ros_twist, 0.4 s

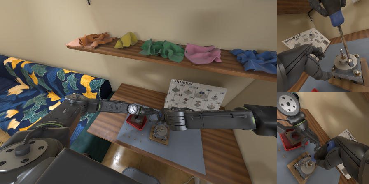R 419 -14 261, -3 0 -100, 96 28 -3, 18, tips 13 22 104, 20 56 105, 5 50 105, -8 36 47, -18 35 43. L 478 29 139, -4 -45 -89, -63 70 -33, 49, tips 13 -8 104, 20 -70 106, 5 -70 105, -8 -34 55, -18 -33 50. Base. Camera 131 27 753, 66 23 -71, 33 -94 0

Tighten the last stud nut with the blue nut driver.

right_twist: {linear: {x: 0.004, y: -0.005, z: -0.018}, angular: {x: 0.00, y: 0.00, z: 0.00}}
right_gripper: {position: 0.003}
right_thumb: {thumb_x: -0.004, thumb_y: 0.000, thumb_z: 0.000}
right_index: {index_x: 0.000, index_y: 0.000, index_z: 0.000}
right_middle: {middle_x: 0.000, middle_y: 0.000, middle_z: 0.000}
right_ring: {ring_x: 0.000, ring_y: 0.000, ring_z: 0.000}
right_little: {little_x: 0.000, little_y: 0.000, little_z: 0.000}
left_twist: {linear: {x: 0.000, y: -0.001, z: 0.000}, angular: {x: 0.00, y: 0.00, z: 0.00}}
left_gripper: {position: 0.050}
left_thumb: {thumb_x: 0.000, thumb_y: 0.000, thumb_z: 0.000}
left_index: {index_x: 0.000, index_y: 0.000, index_z: 0.000}
left_middle: {middle_x: 0.000, middle_y: 0.000, middle_z: 0.000}
left_ring: {ring_x: 0.000, ring_y: 0.000, ring_z: 0.000}
left_little: {little_x: 0.000, little_y: 0.000, little_z: 0.000}
cmd_vel: {linear: {x: 0.000, y: 0.000}, angular: {z: 0.000}}
